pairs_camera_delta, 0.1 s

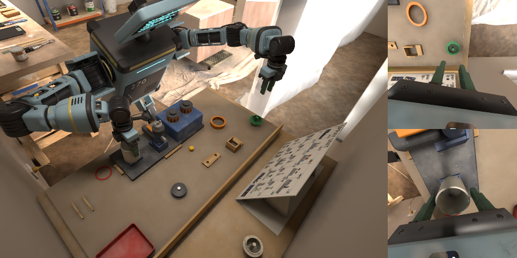R -260 74 897, -5 68 73, 70 55 -46, 83. L 325 -175 993, -4 68 73, 84 -37 39, 32. Base. Camera 835, 5 -67 -74

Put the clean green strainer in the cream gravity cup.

R: position x=+1 y=-14 z=-16 | L: position x=+0 y=+6 z=+7 | base forward=+0 left=+0 turn_left=+0.0
